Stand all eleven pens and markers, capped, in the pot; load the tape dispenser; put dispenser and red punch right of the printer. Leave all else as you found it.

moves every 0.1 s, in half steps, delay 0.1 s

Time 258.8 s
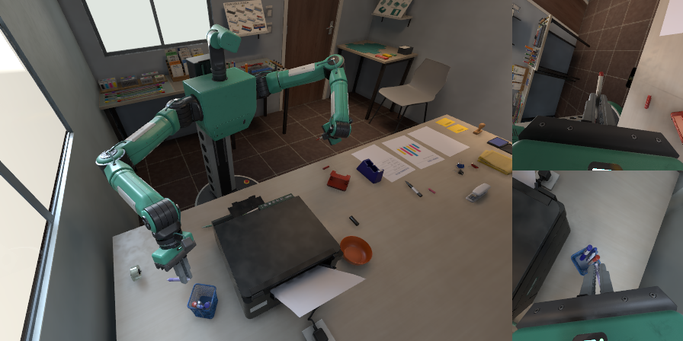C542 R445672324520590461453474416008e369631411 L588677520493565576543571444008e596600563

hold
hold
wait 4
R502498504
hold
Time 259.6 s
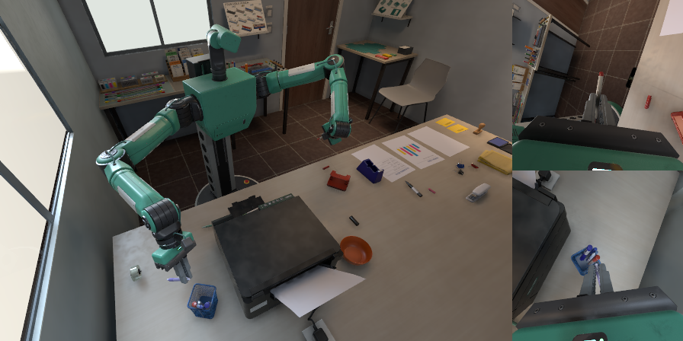C542 R445672324520590461453474416008e369631411 L588677520493565576543571444008e596600563

hold
hold
R503492503499498486508
R506486502496498470500
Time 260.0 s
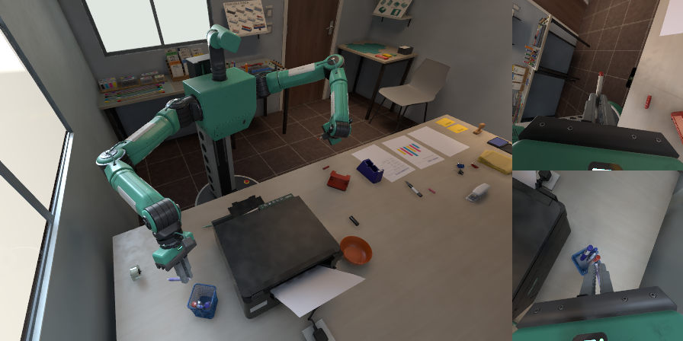C542 R446672324521590461453475415008e369631411 L588677520493565576543571444008e596600563

R509482502494498458500
R513478503493496447500
R513474503491494440500
R513472503491494440500
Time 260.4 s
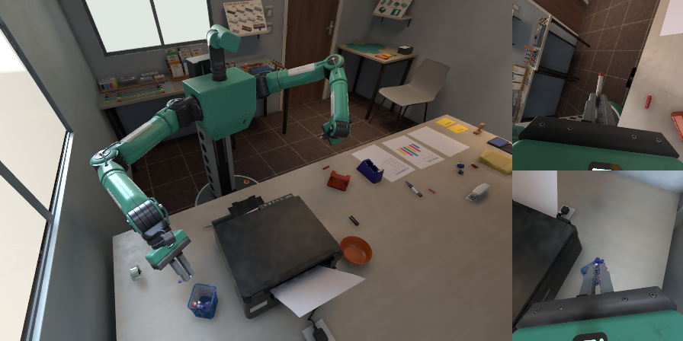C542 R448668324551575459449489415009e360635415 L588677520493565576543571444008e596600563

R511474502491496440500
R509482502491496442500
R505510504491498458500
R500540506491500474500
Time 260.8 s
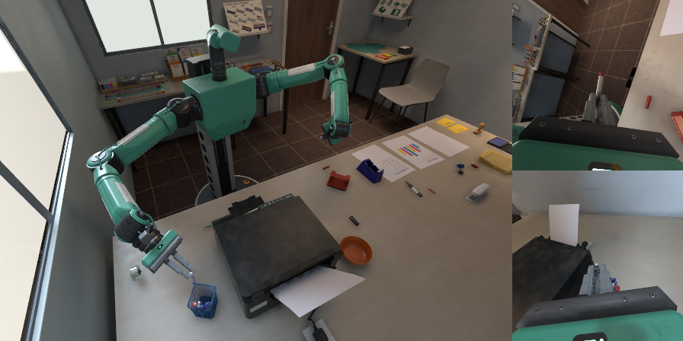C542 R451665324579545458450506413009e351641421 L588677520493565576543571444008e596600563

R501558508493500486500
R499564507497500495500
R499562507
R499558510
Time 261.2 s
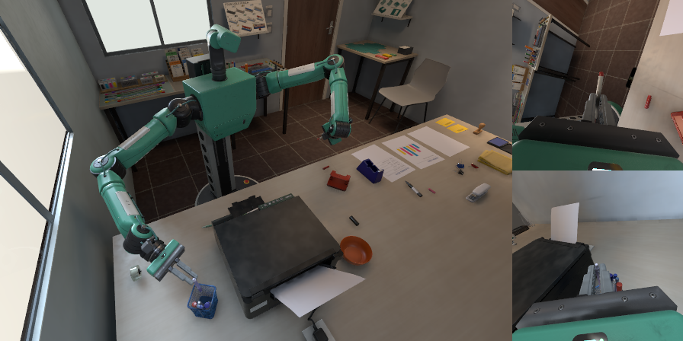C542 R451678325583535456451507413009e349648423 L588677520493565576543571444008e596600563

R498552511
R498550509
R500546506
R500542503502500501500
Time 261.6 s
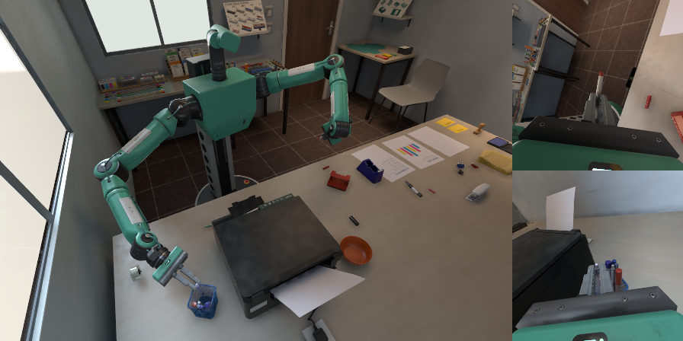C542 R450691327583535457451507413009e350655424 L588677520493565576543571444008e596600563

R500532497503500503500
R504526495504500501500
R505520491506500502500
R505512488506500502500
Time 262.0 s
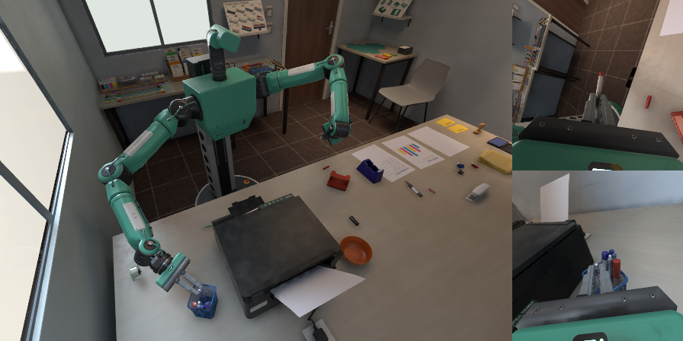C542 R451698326583537458451509413009e352658424 L588677520493565576543571444008e596600563

R504504493504500501500
hold
hold
hold
R500496503500500500510
